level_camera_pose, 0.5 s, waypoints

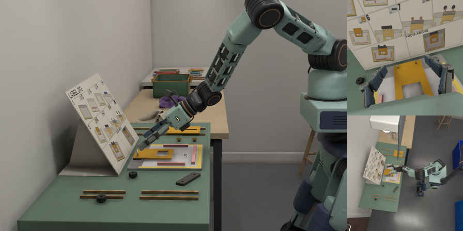R -112 454 1563, -80 60 7, 9 0 100, 119. Base. Camera 514, 0 23 97, 100 2 0
R472614641420560507509500600119 B500500500

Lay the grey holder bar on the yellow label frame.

R498609603429563530539500592114
